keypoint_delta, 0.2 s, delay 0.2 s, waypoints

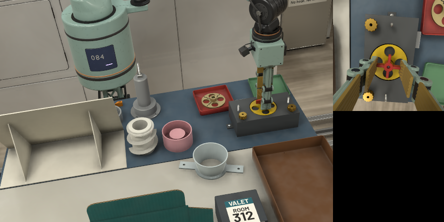R 238 931 1183, 0 100 0, -7 0 100, 50. Camera 1037, -6 63 78, 99 10 0

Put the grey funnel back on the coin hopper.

R497468497501501488501501510
